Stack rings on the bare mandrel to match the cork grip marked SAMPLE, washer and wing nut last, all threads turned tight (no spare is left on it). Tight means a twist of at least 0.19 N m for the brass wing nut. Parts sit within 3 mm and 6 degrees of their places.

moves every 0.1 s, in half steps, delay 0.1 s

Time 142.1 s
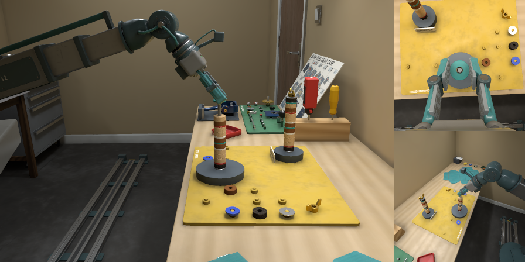C518 R512547472560580495493500400029e454508477

R500528500
R498536500
R498536500
R498532500
R500522500
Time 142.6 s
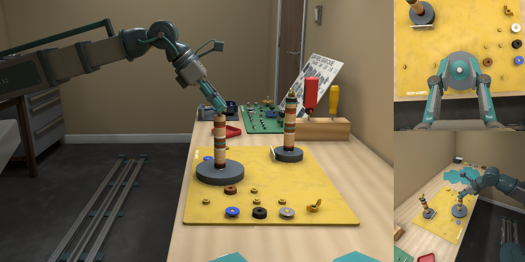C518 R512553472560579495493500400029e453514477

R500512500500500502512
hold
hold
hold
hold
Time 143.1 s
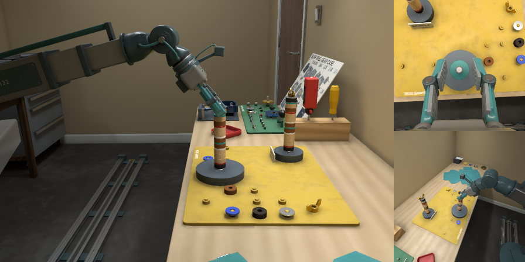C518 R512555472560580495493499400042e454515477

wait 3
R474492502
R448484497
R434484470
R444492433
R474514398
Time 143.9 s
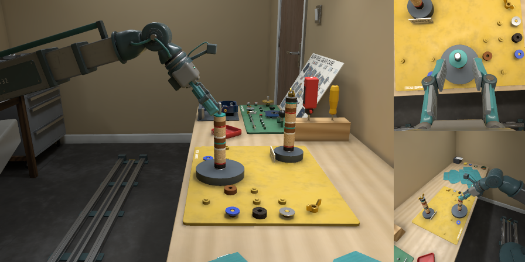C518 R504552470560580495493499400042e445513473

R503532382
R527550381
R543564386500500500500
R554574395
R560582403
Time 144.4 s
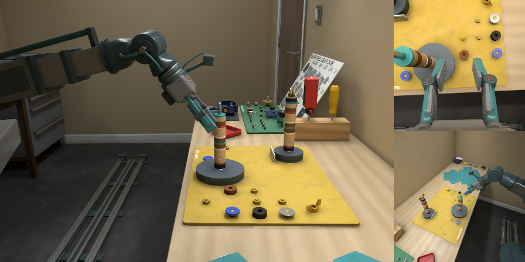C518 R507561447560580496493500400042e450521453

R564586410
R565588414
R565586416
R563584418
R552572431
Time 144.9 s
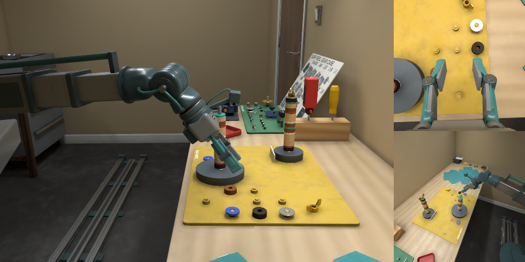C518 R520579428560580496493500400042e464536437

R541556446
R524532469
R511514485
hold
hold
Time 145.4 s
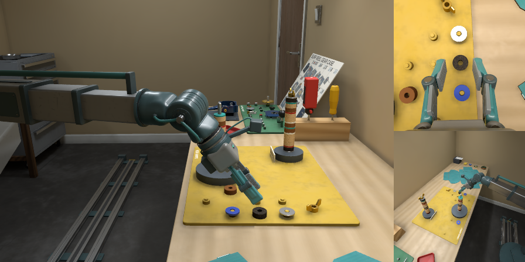C518 R527588419560580496493500400042e470543431

hold
R512520499
R522540499
R524556499
R518556499
